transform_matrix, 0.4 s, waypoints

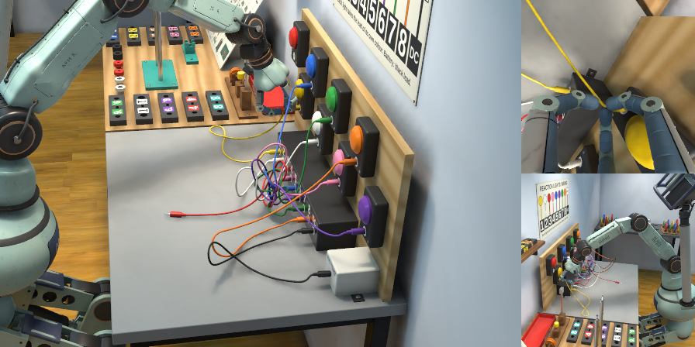R 631 202 128, 47 0 -88, 88 0 47, 10, tips 0 -23 133, 9 0 135, -7 0 135. Base. Camera 202 -1495 988, 18 84 -52, 98 -19 4
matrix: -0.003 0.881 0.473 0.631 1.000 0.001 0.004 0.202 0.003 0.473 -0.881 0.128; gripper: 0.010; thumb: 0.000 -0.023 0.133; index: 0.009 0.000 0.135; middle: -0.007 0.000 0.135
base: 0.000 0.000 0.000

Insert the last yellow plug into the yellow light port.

matrix: -0.011 0.880 0.475 0.630 1.000 0.008 0.008 0.202 0.003 0.475 -0.880 0.133; gripper: 0.036; thumb: 0.000 -0.023 0.132; index: 0.023 0.013 0.132; middle: -0.022 0.013 0.132
base: 0.000 0.000 0.001
